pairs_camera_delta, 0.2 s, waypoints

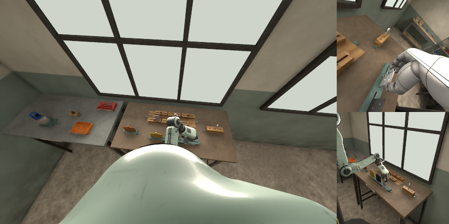R 155 199 889, -1 60 80, 99 9 -6, 47, tips 20 23 148, 31 89 150, 8 88 149, -13 51 69. Base. Camera 1795, 0 -56 -83

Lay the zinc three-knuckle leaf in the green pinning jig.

position x=+0 y=+0 z=+0 grip=+1 thumb thumb_x=+0 thumb_y=-1 thumb_z=+0 index index_x=+0 index_y=+2 index_z=+0 middle middle_x=+1 middle_y=+4 middle_z=+0 ring ring_x=+0 ring_y=-1 ring_z=+6 | base forward=+0 left=+0 turn_left=+0.0
